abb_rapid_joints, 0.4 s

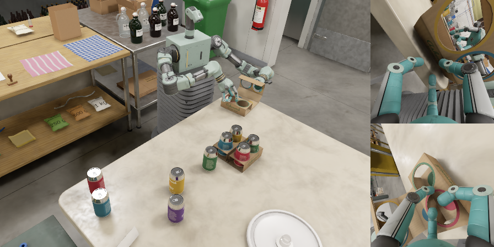R joints 88 32 -76 115 -148 92 28, 567 -39 987, 60 33 -73, -64 -35 -68, 11, tips 0 -3 148, 17 10 109, -16 10 108. L joints 30 43 -14 104 -93 76 -71, 511 167 935, 28 -93 -24, 7 -23 97, 38, tips 0 24 146, 25 -14 147, -25 -14 147. Torso joints 274. Base. Camera 1589 -1229 2012, -61 48 -63, 59 81 5
T_ROB_R: MoveAbsJ [88.5,31.8,-76.0,115.4,-148.0,92.0,27.8], vmax, fine, tool0;
T_ROB_R: g_MoveTo 11.5;
T_ROB_R: Set_thumb [0.0,-2.8,147.9];
T_ROB_R: Set_index [16.9,9.6,108.5];
T_ROB_R: Set_middle [-16.2,9.9,108.1];
T_ROB_L: MoveAbsJ [29.7,42.9,-14.4,103.5,-92.9,76.4,-70.6], vmax, fine, tool0;
T_ROB_L: g_MoveTo 38.0;
T_ROB_L: Set_thumb [0.0,24.1,145.7];
T_ROB_L: Set_index [24.7,-14.4,147.0];
T_ROB_L: Set_middle [-24.8,-13.8,147.0];
Set_torso [274.3];
Set_base [0.0,0.0,0.0];

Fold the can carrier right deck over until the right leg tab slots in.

T_ROB_R: MoveAbsJ [87.5,31.4,-76.9,114.3,-147.6,91.8,27.4], vmax, fine, tool0;
T_ROB_R: g_MoveTo 15.2;
T_ROB_R: Set_thumb [0.0,7.7,142.9];
T_ROB_R: Set_index [17.0,9.7,108.4];
T_ROB_R: Set_middle [-16.1,10.0,108.2];
T_ROB_L: MoveAbsJ [35.9,43.8,-17.4,105.5,-96.2,77.6,-63.4], vmax, fine, tool0;
T_ROB_L: g_MoveTo 45.3;
T_ROB_L: Set_thumb [0.0,34.0,148.1];
T_ROB_L: Set_index [24.7,-14.5,146.9];
T_ROB_L: Set_middle [-25.0,-13.7,146.9];
Set_base [-0.1,-0.1,0.0];
